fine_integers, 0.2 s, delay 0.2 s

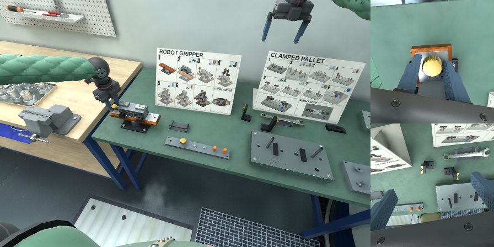R 873 -249 1248, 0 0 -100, 0 -100 0, 110. L 696 449 954, 0 0 -100, 91 -41 0, 33. Base. Head 8 49. Camera 142 14 1550, 64 10 -76, 15 -99 0
87346,-24919,124834,31394,2,-25,11000,69628,44885,95357,26347,17074,3,3268,0,0,0,1481,8612

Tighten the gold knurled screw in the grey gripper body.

87374,-24931,124801,31405,-1,-13,11000,69639,44869,95338,26768,16404,-28,0,2,-1,-3,1479,8595
